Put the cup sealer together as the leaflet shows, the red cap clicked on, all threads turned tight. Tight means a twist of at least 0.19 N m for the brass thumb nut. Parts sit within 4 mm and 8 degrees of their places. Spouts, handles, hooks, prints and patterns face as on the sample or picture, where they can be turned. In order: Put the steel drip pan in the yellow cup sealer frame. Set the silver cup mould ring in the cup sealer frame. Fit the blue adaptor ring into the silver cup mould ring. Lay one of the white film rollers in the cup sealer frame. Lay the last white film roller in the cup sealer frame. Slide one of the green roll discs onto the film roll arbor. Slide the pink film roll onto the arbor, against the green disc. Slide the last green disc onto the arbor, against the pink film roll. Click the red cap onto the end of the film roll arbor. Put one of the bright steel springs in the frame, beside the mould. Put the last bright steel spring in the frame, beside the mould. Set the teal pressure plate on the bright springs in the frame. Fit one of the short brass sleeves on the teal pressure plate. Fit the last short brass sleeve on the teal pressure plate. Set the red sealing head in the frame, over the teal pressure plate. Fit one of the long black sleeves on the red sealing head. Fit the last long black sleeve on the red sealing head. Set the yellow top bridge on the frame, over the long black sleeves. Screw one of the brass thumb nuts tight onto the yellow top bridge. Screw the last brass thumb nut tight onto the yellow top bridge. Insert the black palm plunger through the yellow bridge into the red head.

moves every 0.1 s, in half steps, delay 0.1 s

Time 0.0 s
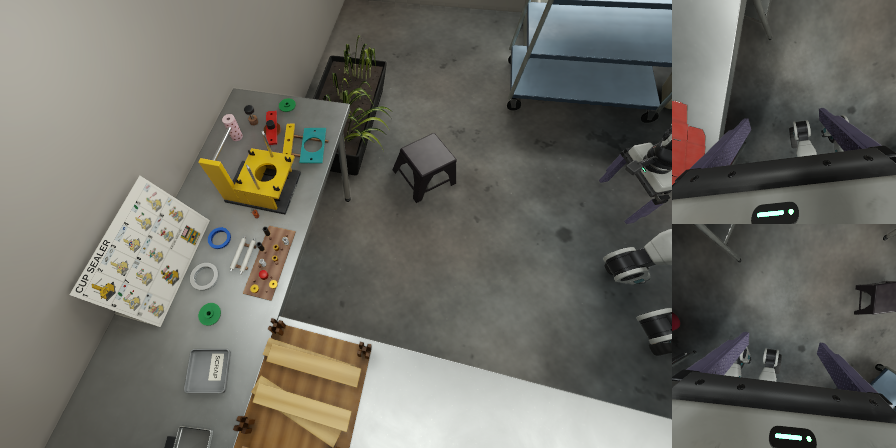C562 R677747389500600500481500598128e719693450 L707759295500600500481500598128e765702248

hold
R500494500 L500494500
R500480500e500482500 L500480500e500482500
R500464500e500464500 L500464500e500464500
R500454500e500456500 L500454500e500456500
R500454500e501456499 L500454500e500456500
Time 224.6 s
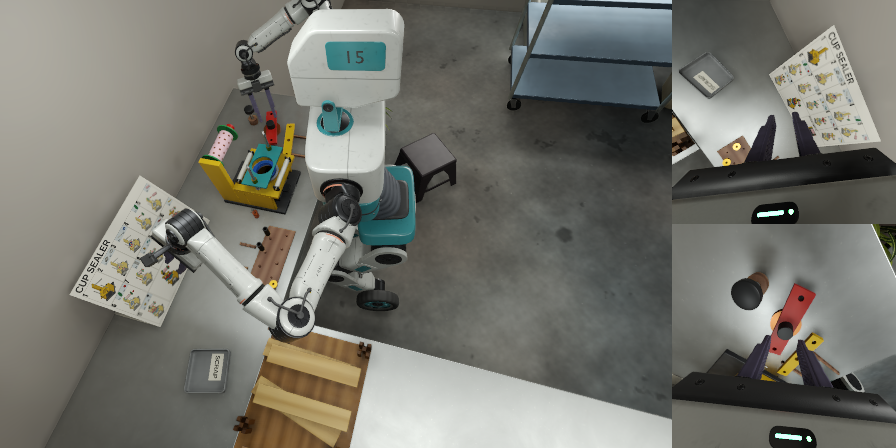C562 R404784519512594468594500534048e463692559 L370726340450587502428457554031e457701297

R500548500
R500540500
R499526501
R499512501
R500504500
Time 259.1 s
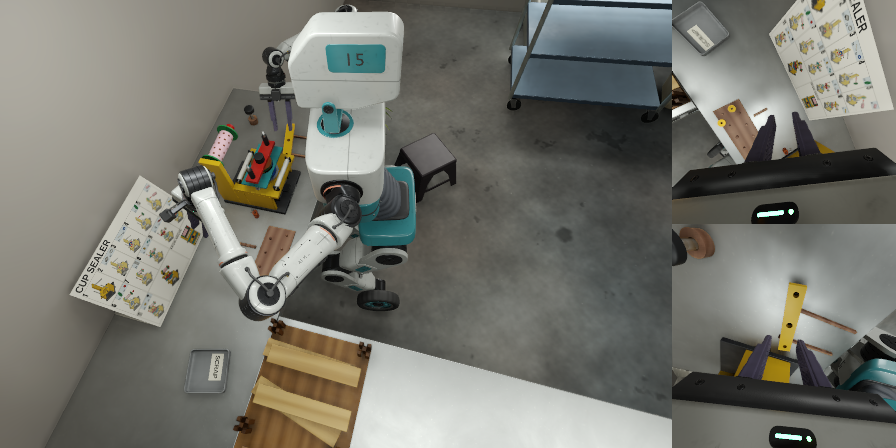C562 R422782500497591459600501496049e487717567 L380730366464593502422468553031e442693307

R503532497499500499500 L463486406499500517500
R500516500 L466486415498500515500e544524474
L471488426498502513500e536518480
L480490448500500508500
L487496468500500506500
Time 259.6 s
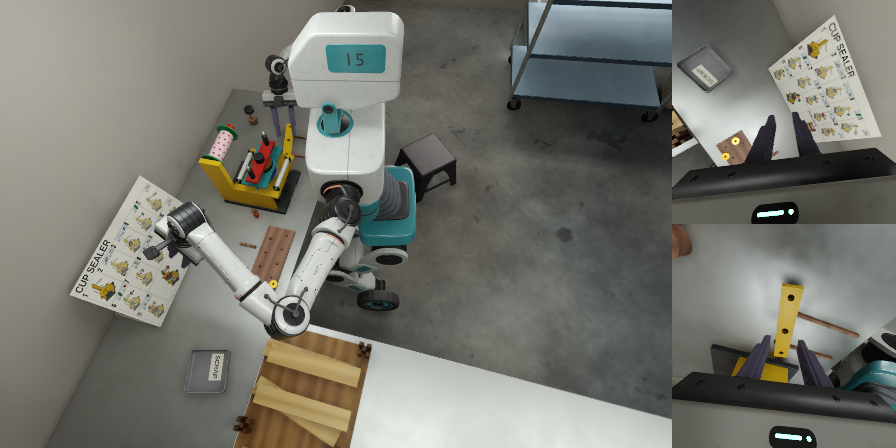C562 R423787499499591458600500496049e487717567 L371726342451587503427458554031e455702298

L494498487
hold
L500500500
hold
R500502500
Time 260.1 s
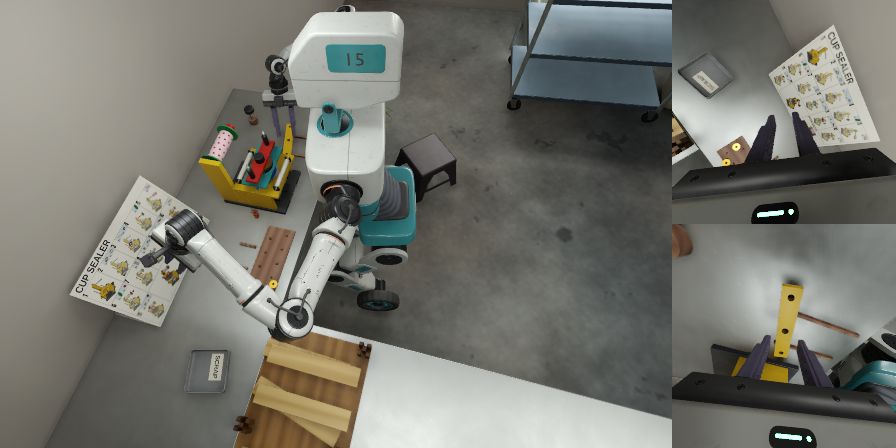C562 R423787500499591458600500496049e487717567 L370726340450586503428457554031e456703297

R500510500
R500520500
R500530500
R501536499
R500532500
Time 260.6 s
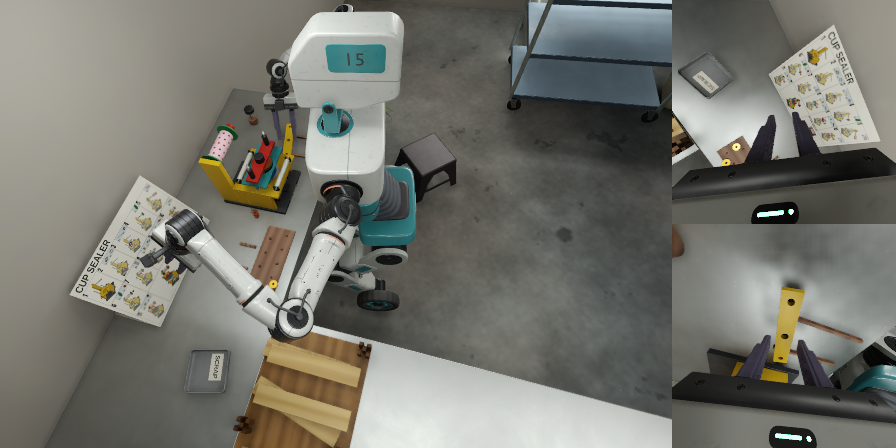C562 R423793499499591458600500496049e486716567 L370726340450587502428457554031e456703297

R500522500
R500510500
R500504500
hold
R500500500500500500460
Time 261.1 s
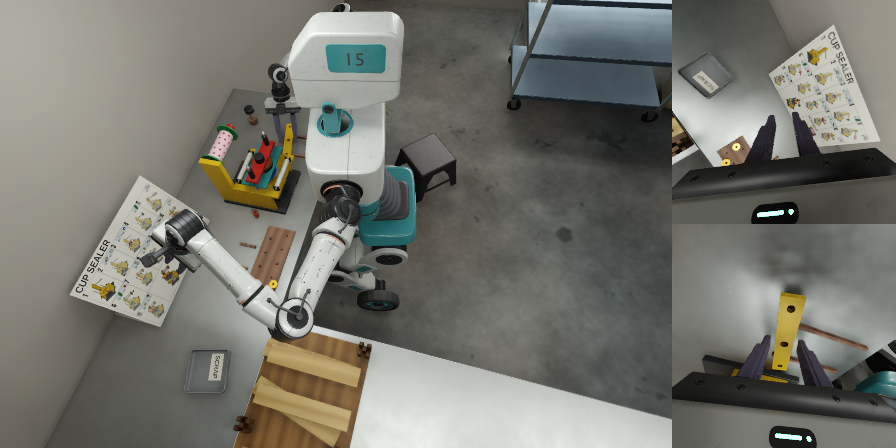C562 R423797499499591458600500496049e484715567 L370726340450587502428457554031e456703297

R500500500500500500460
R500500500500500500460
hold
hold
R500500500500500500467
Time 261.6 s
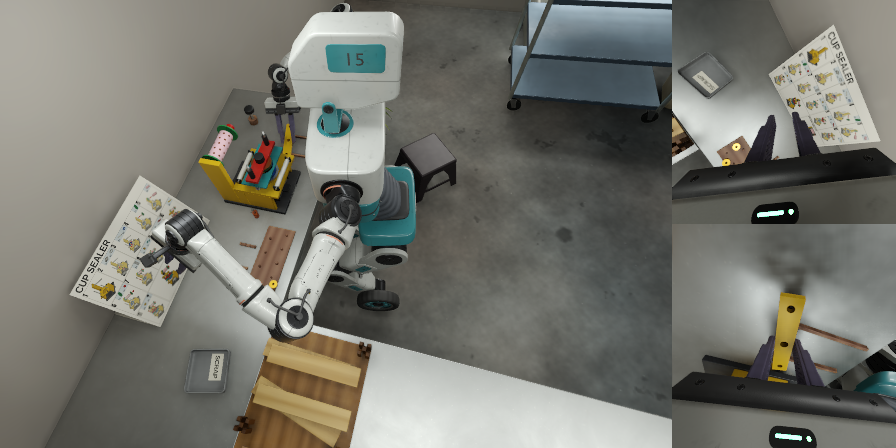C562 R423797499498591458600500496033e484715567 L370726340450587503428457554031e456703297

hold
hold
R500488500
R501472499
R506450495
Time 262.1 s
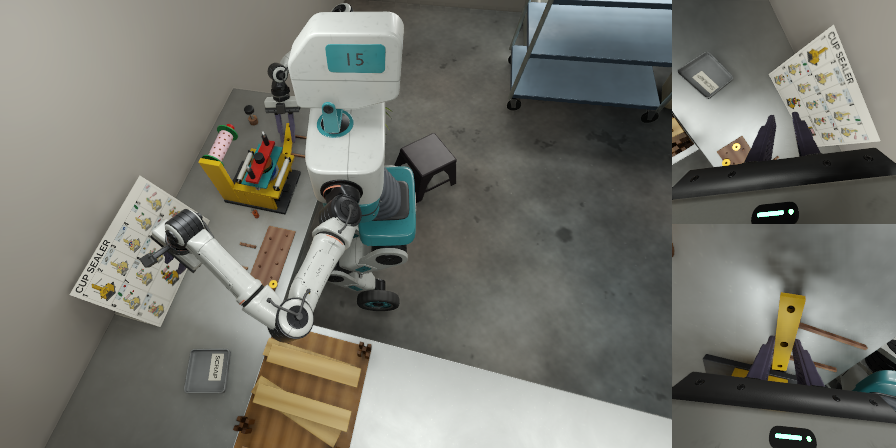C562 R423794499498591458600500496033e486716567 L370726340450587502428457554031e456703297

R509428489500502500500
R516414480500504500500
R525408474500506500500
R528406472500506500500
R528406469499504499500
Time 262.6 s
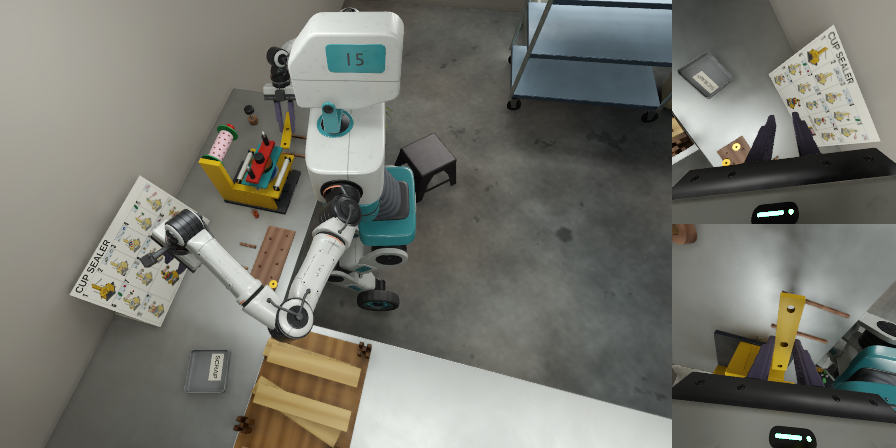C562 R428771494496591459600500491033e490720567 L370726340450587502428457554031e456703297

R528406469499504499500
R527406467497506500500
R523408463497506500500
R515410457499506499500e473428492
R502414446499506499500 L500500500
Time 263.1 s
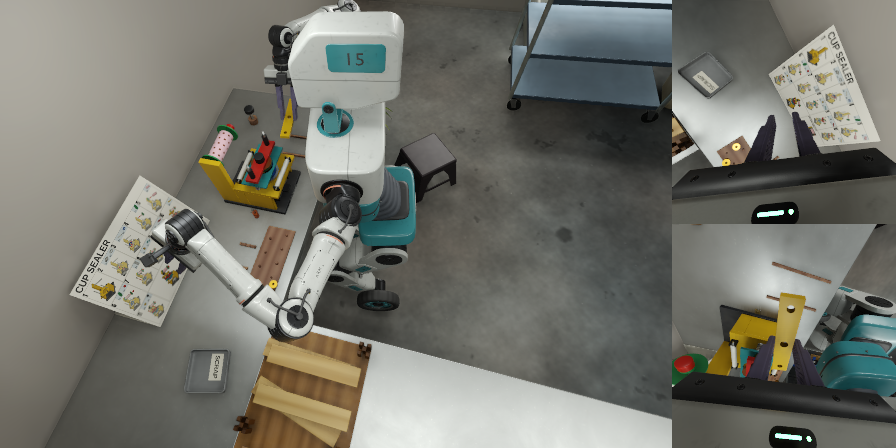C562 R434745484494591459599500486033e485706566 L370726340450587502428457554031e456703297

R490422436499506499500
R475434428499508501500
R464448422499508501500
R450464418497508500500
R441478418497506500500
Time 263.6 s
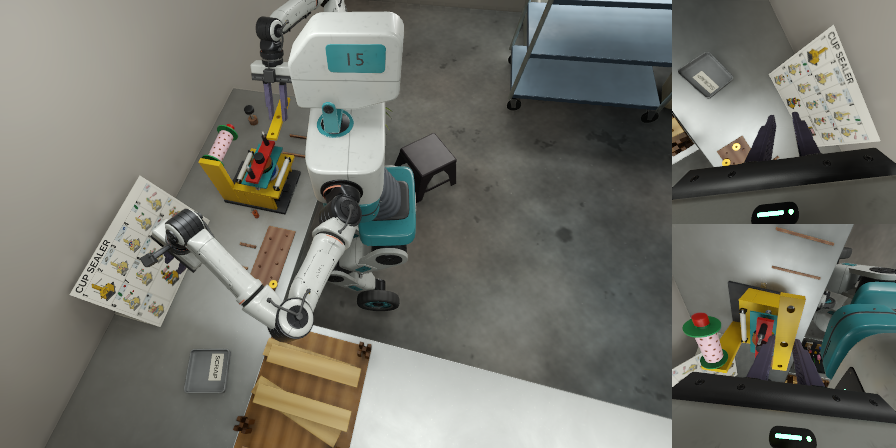C562 R427729464492591460598499479033e473677554 L370726340450586502428457554031e456703297

R434488419499506501500e436438433
R433496423497506503500e435454435
R441506435497506503500e445468442
R453516451
R473522473499502501500
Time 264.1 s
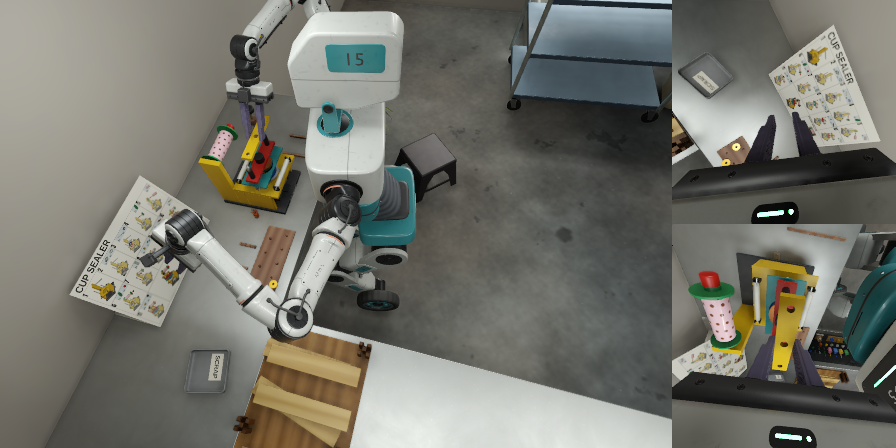C562 R411729445490591459597499475033e457665537 L370726340450587502428457554031e456703297

R488524492
hold
R500504503
hold
hold
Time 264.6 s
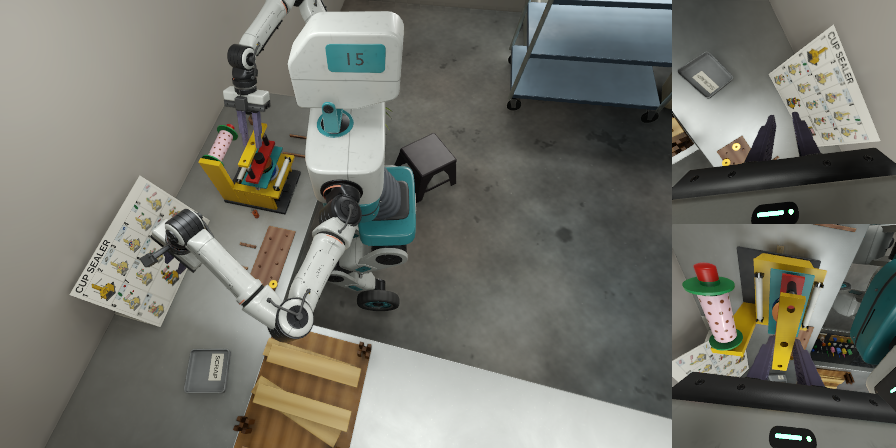C562 R410733444489591459597500474033e455665536 L370726340450587503428457554031e456703297

R499508501
R500516503
R500520503
R501522501
R500522500
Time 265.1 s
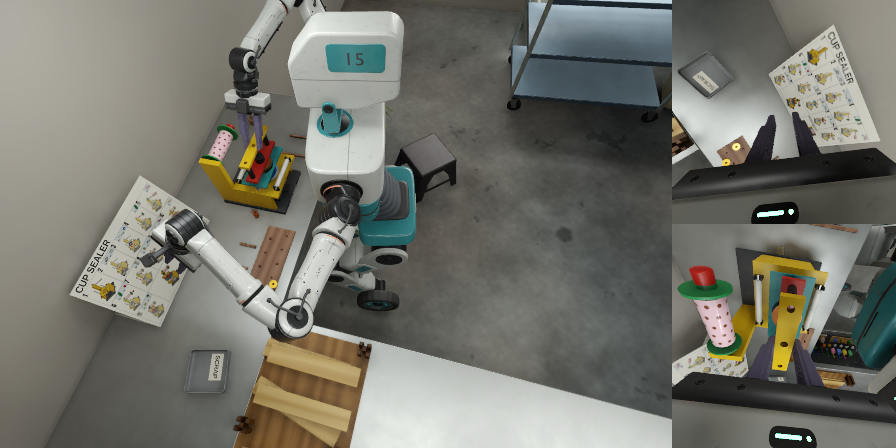C562 R410736445489591459597500474033e455666537 L370726340450587503428457554031e456703297

R500522500
R500520500
R500516500501500501500
R500508500
hold
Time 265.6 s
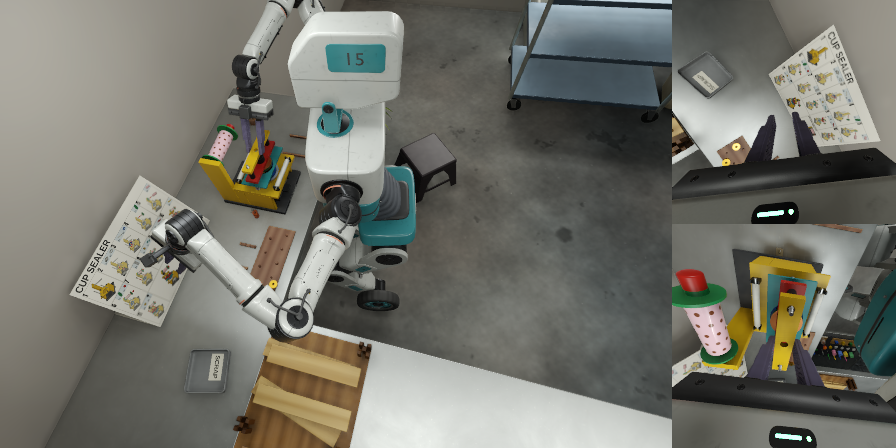C562 R410742444489591459597500474033e454666536 L370726340450587502428457554031e456703297

hold
hold
hold
R500500500500500500513
hold
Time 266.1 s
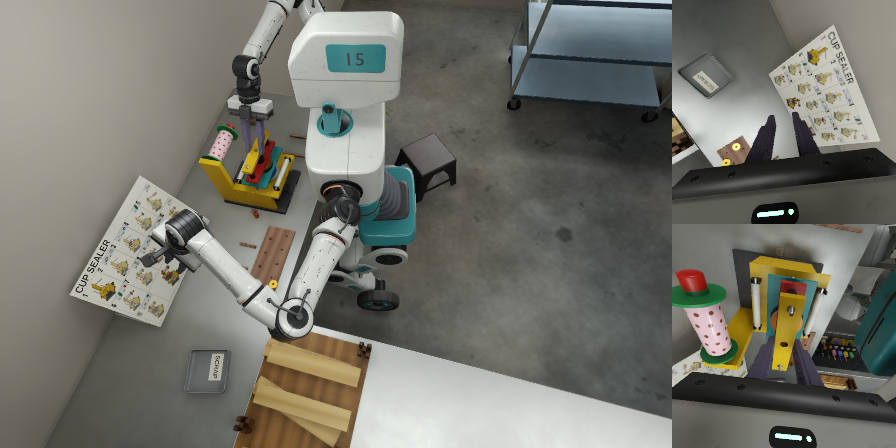C562 R410742445489591459597500474033e454666536 L370726340450587503428457554031e456703297

hold
hold
hold
hold
hold
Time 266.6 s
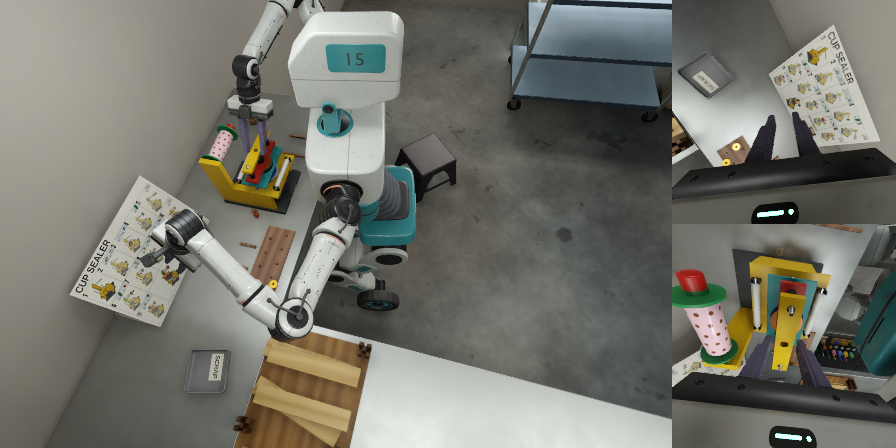C562 R410742445489591459597500474046e454666536 L370726340450587503428457554031e456703297

hold
hold
hold
hold
R500488500 L506510500501492499500
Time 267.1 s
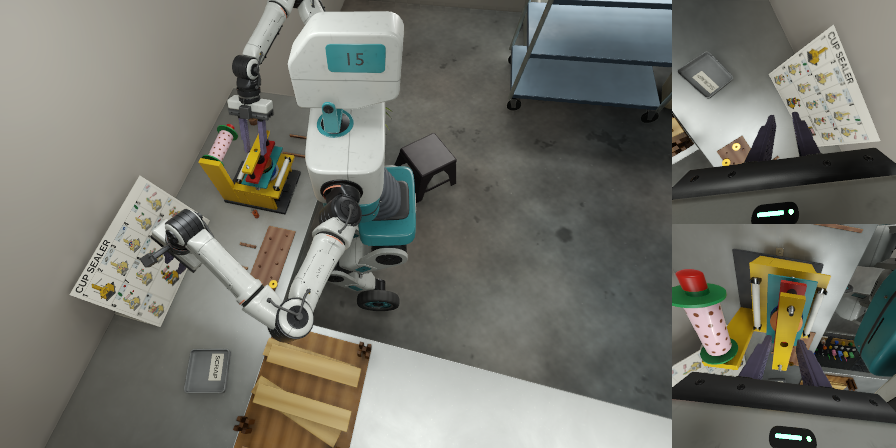C562 R410742445489591459597500474046e454666536 L370726340450587503428457554031e456703297

R498474504 L511520501504482496500
R493456520504496504500 L517532501507474493500
R487448539510492508500 L523540501509470492503
R477462567514488512500 L525542501508468490500
R468482592519482515500e524522535 L525542501508466490504
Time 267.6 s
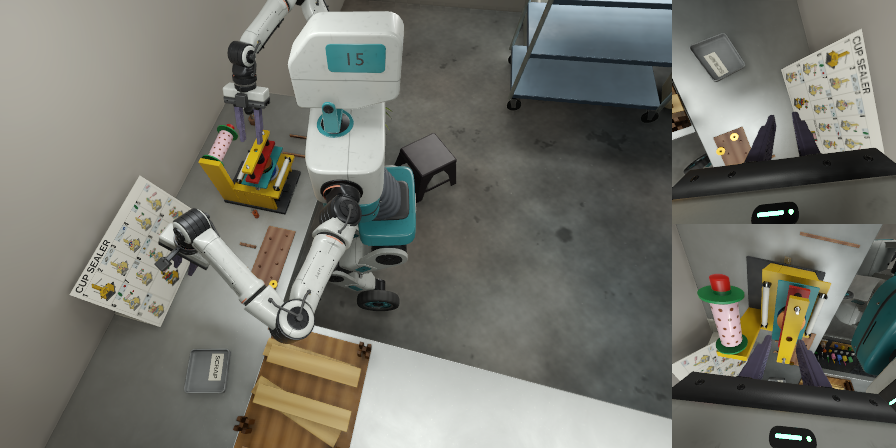C562 R407731453486592464598507480046e459666540 L375735340456590496415459532034e456704297

R464492606523480517500e521526538 L524542502508466490500
R464494606525480518500e524524535 L524542502510466491500
R463494604525480521500e527524532 L524542502510466491500
R463494604523480519500e526526531 L527544503508466490500
R463494604525480518500e524528529 L525542504508466490500
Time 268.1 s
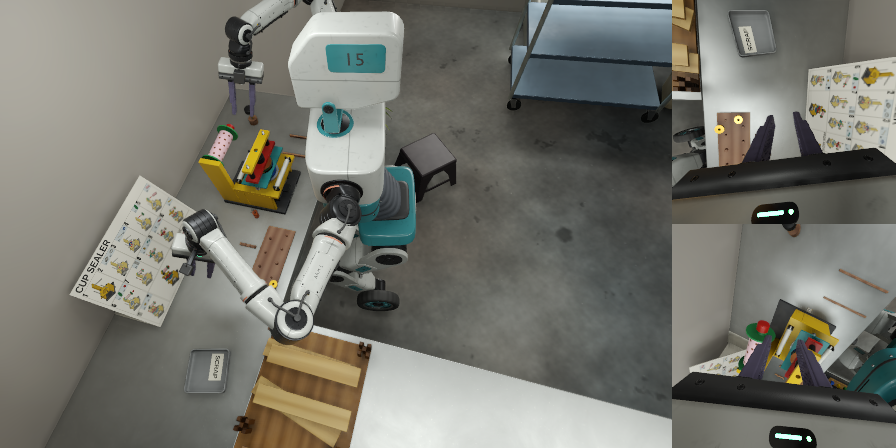C562 R399729479476595479597525500046e464672548 L381745341465593491406465503035e456705297

R463494604525480518500 L525542504510466491503
R463492604526480520500 L525542504510468491500
R463492604526480520500 L525542504509468492500
R463490604523480519500 L525542504508466490500
R464492603523480519500 L525542504508466490500
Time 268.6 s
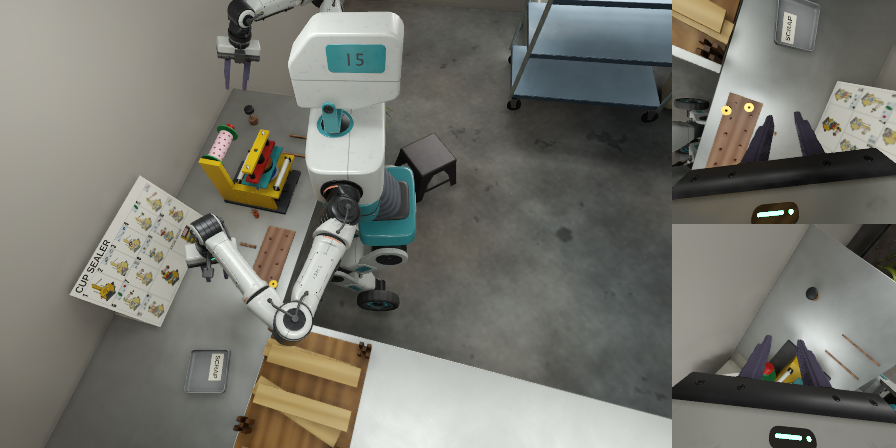C562 R388727511461592495588539528046e473683557 L389758342477597489409475467038e456708297

R465492595522482518500 L524540505509468492500
R469492582519486515500e513534518 L525540504510466491503
R479494557515490511500e508526512 L525542504510466491500
R487496536511494506500 L524542505508466490500
L524542505508466490500
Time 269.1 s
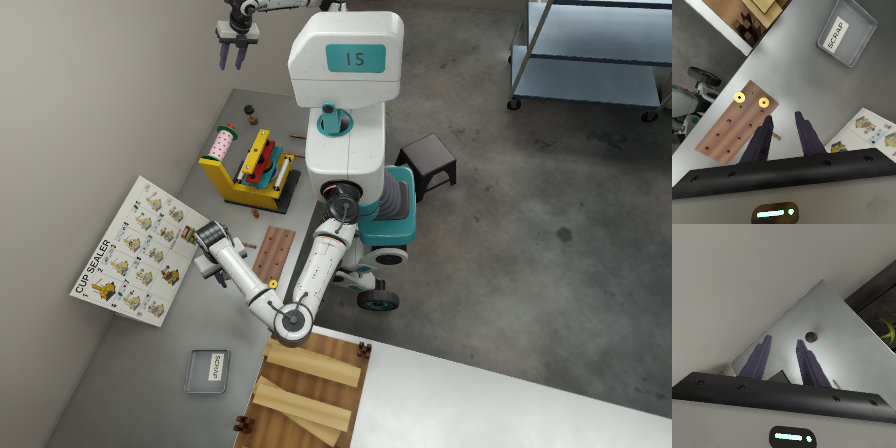C562 R381725530450587503578543545046e478691562 L396770343489599492423486437041e456711296

R498498504501500501500 L525540507509468492500
L527540505509468492500
L524542505509468492503e509506498
L521548505509470492500e509506498
L517552504507476493500e510506496
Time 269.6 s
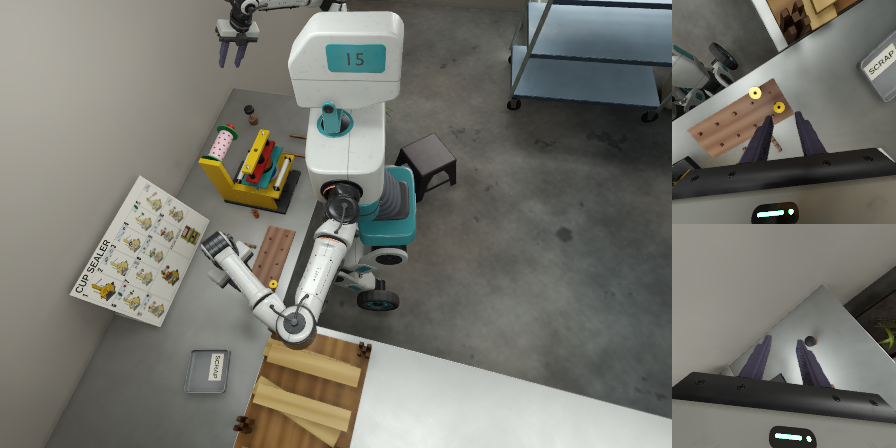C562 R381725531450586503578544545046e478691562 L402782345499600498445498416041e458713295

L510544502
L501530501
L500516500500500500500
L500504500
hold
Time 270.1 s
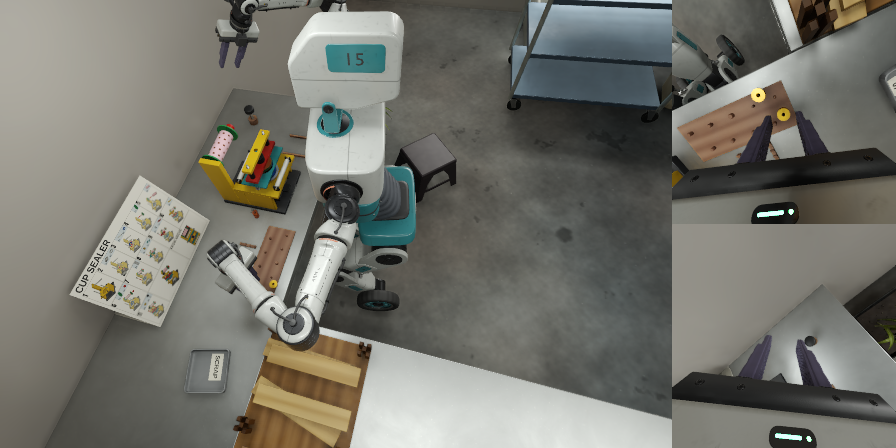C562 R381725531450586503578544545046e478691562 L404789345501600500450500413044e458714295

hold
hold
hold
hold
hold
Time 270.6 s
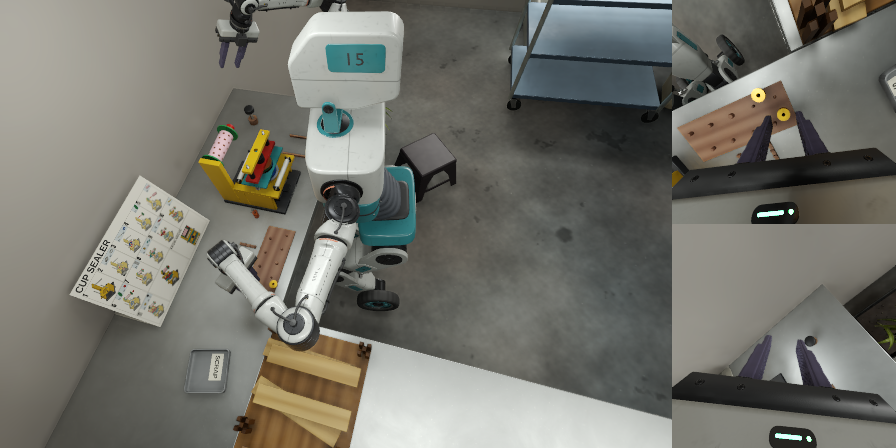C562 R381725531450586503578544545046e478691562 L404789345501600500450500414044e459714295

hold
hold
hold
L500510500
L501522501
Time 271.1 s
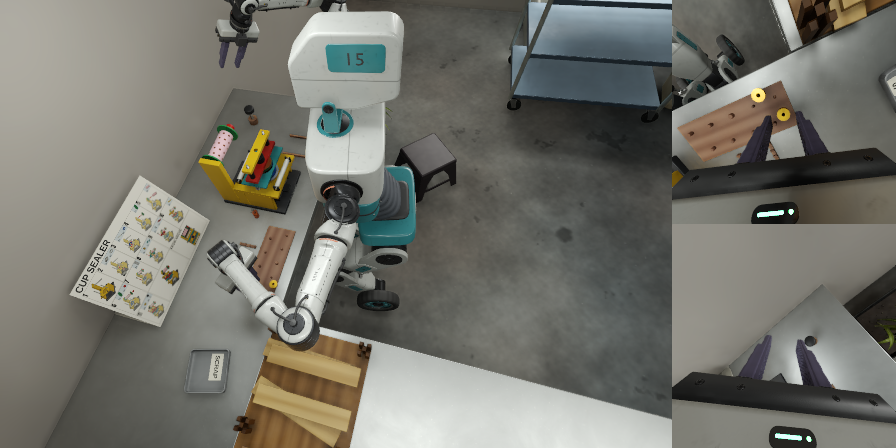C562 R381725531450586503578544545046e478691562 L404790345501600500450500414044e458714295

L501532501501498501500
L501536501
L501530499
L500522500
hold
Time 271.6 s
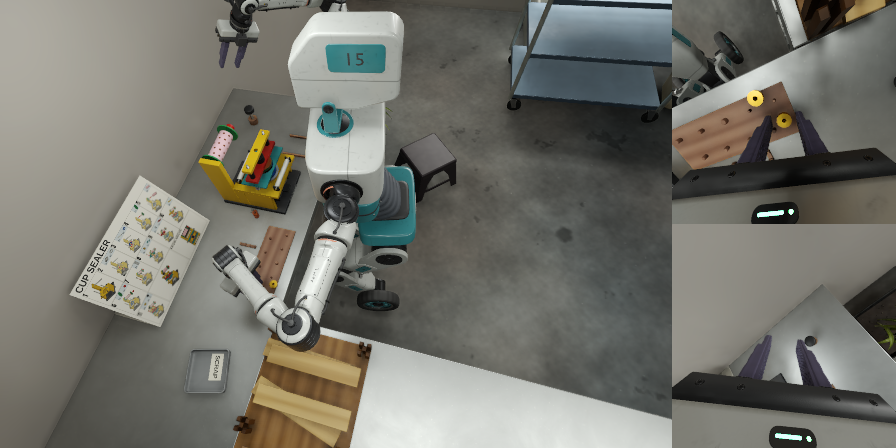C562 R381725531450586503578544545046e478691562 L404798345500600500451500413044e458716295

hold
L500500500
L500500500500500500460
L500500500500500500460
L500500500500500500460
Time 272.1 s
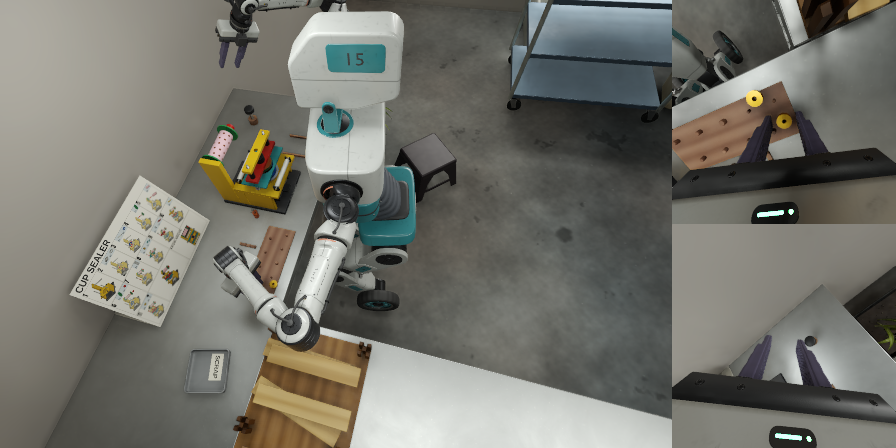C562 R381725531450586503578544545046e478691562 L404798345500600500451500413044e458716295

hold
L500500500500500500468
hold
hold
hold
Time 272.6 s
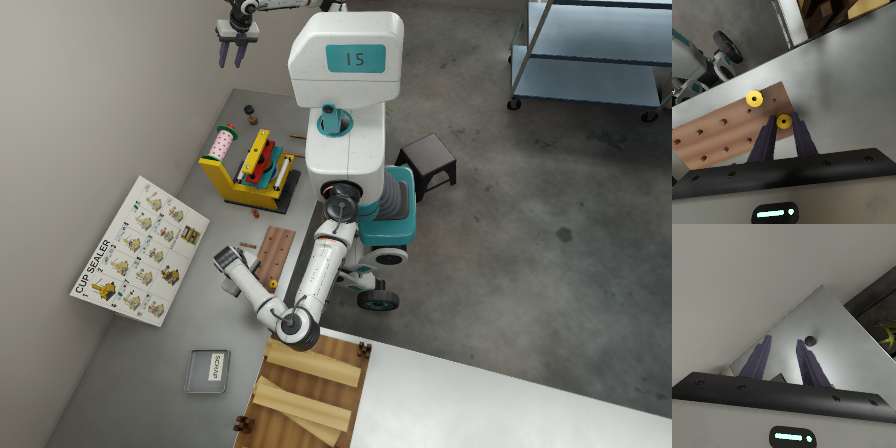C562 R381725531450586503578544545046e478691562 L404798345500600500451500413027e458716295

hold
hold
hold
hold
hold
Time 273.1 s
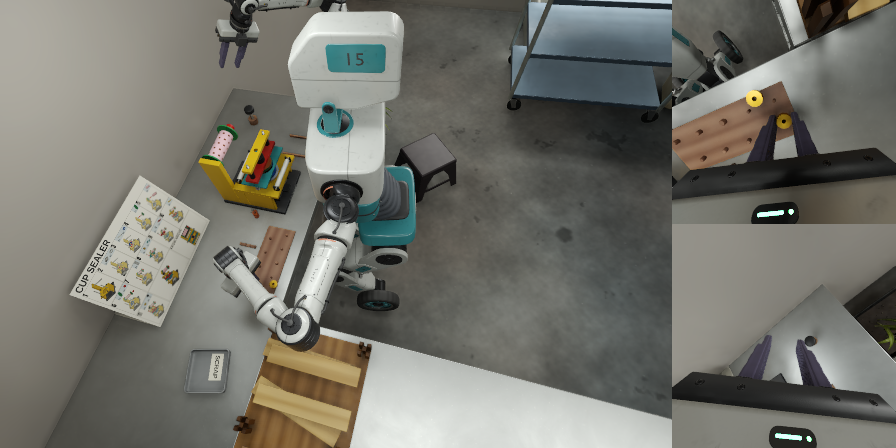C562 R381725531450586503578544545046e478691562 L404798345500600500451500413027e458716295

hold
hold
L500488500
L501474501
L499452514500494500500
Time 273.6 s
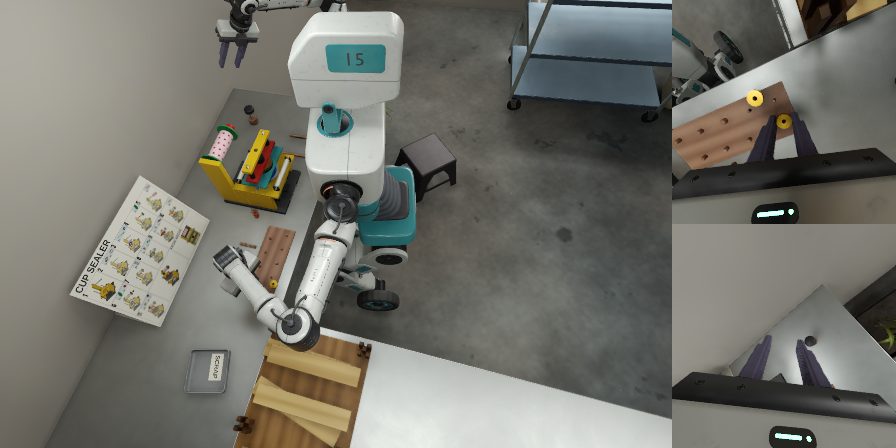C562 R381725531450586503578544545046e478691562 L404795345500600500451500413027e459715295

L499434531500486500500
L502428552499478499500
L503428568499470499500
L501428575500468500500e445462526
L502428577500468500500e443454533
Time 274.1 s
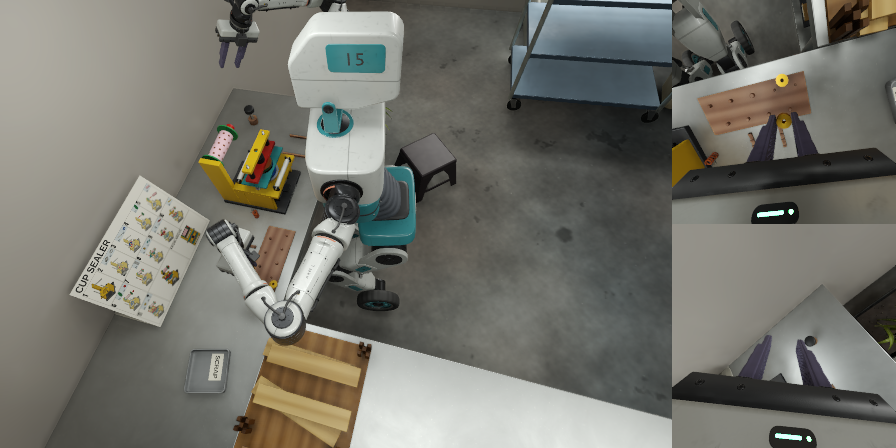C562 R381725531450586503578544545046e478691562 L404776360500600500471499404027e448709299

L504430575501466499500
L501430575501466499500
L501428575501466499500
L502428577500468500500
L501430575500468500500
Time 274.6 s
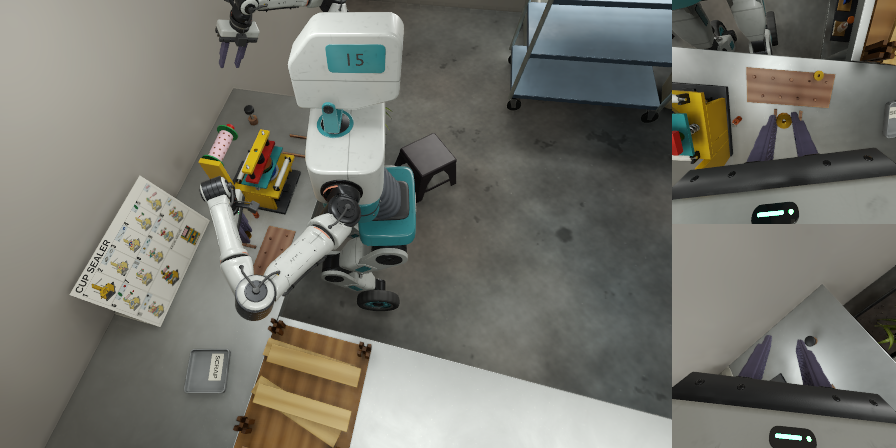C562 R381725531450586503578544545046e478691562 L405756381500600499502499400027e433696312

L502430577501466501500
L502434579501466501500e470440565
L503438581501466499500e474440570
R500502500 L505442585501464499500
L506448589501464501500
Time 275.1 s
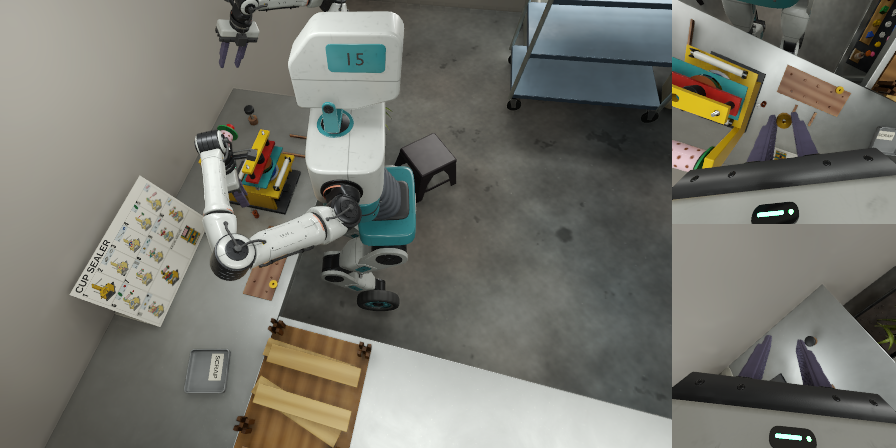C562 R381725531450586503578544545046e478691562 L406738403500600499535499406027e425680332

L507456594501466501500
L510464597501466501500
L511472598500464500500
L511478601500464500500
L512486602503466500500
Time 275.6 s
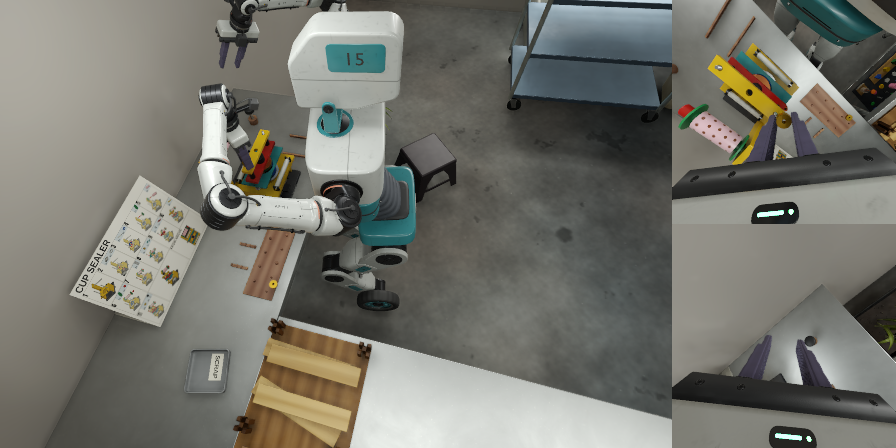C562 R381725531450586503578543545046e478691562 L409729430500600499564499423027e422669358

L515492603503466500500
L517496601501466501500
L515500600501468501500
L513508588501474501500
L510516570501478501500
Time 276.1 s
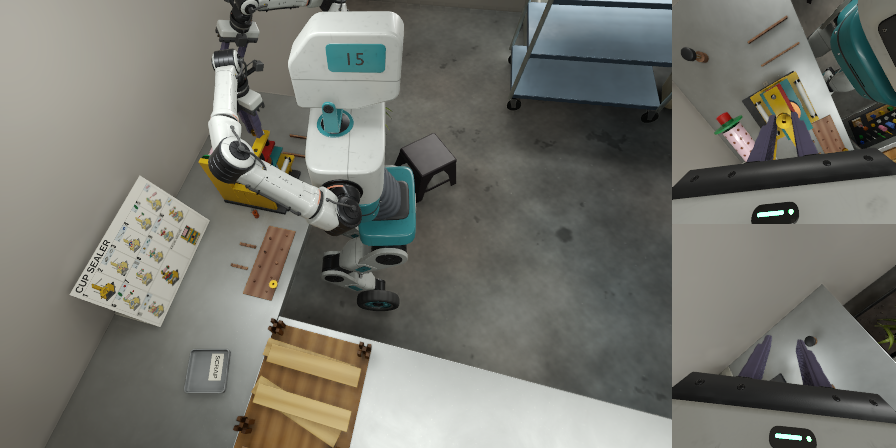C562 R381725531450586503578544545046e478691562 L414728457500600499584499446027e425666384

L504522537
L502524511503496500500
L500516500
hold
hold
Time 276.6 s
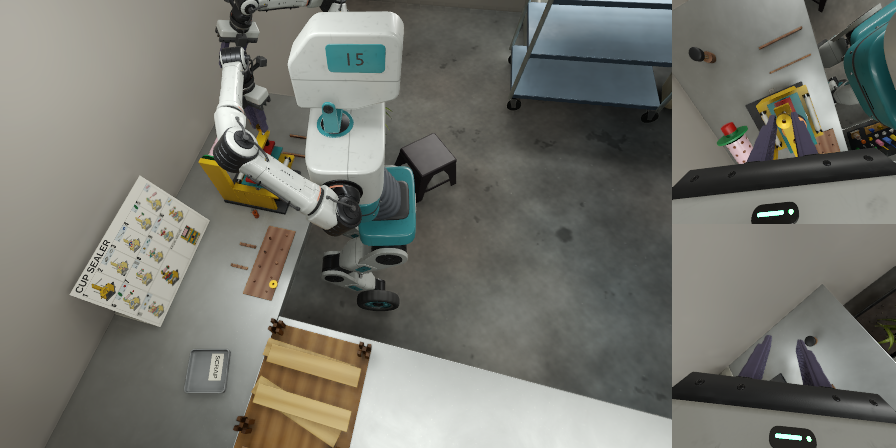C562 R381725531450586503578544545046e478691562 L414733462500600500587500451027e425667388

hold
hold
hold
hold
hold
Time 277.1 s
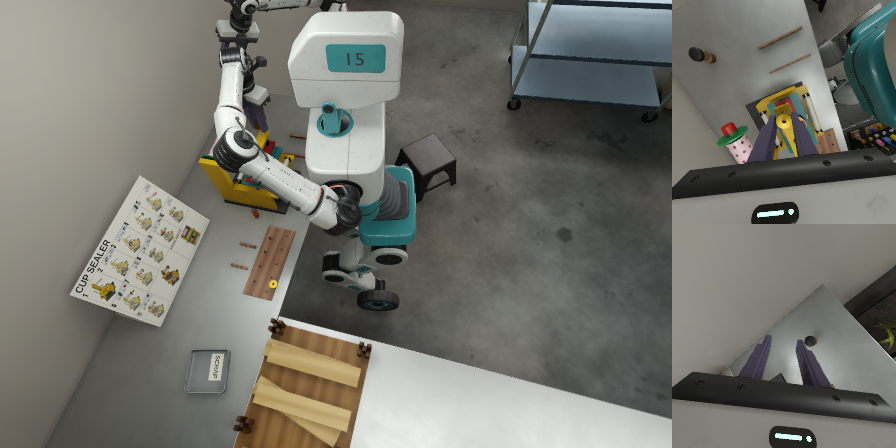C562 R381725531450586503578544545046e478691562 L414733462500600500587500451027e425667388

L501504501499502499500
L501510501
L501514501
L500514500
L501514499
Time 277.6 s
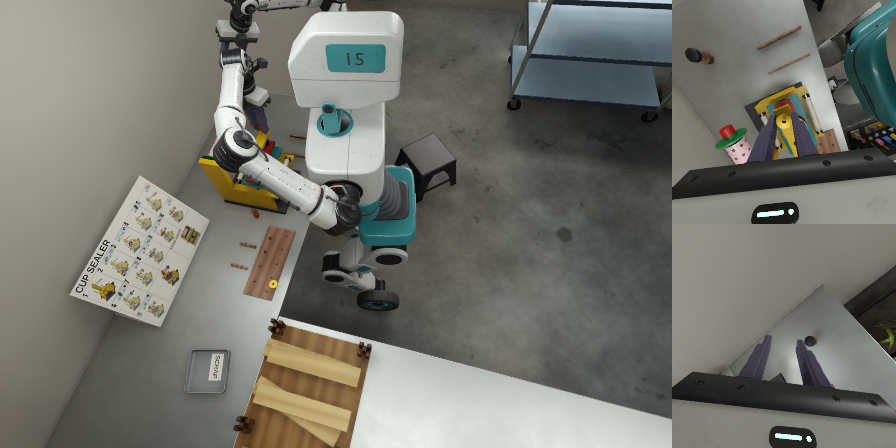C562 R381725531450586503578544545046e478691562 L415735463500600499586500450027e425668389

L500514500
L500514500
L500512500
hold
hold
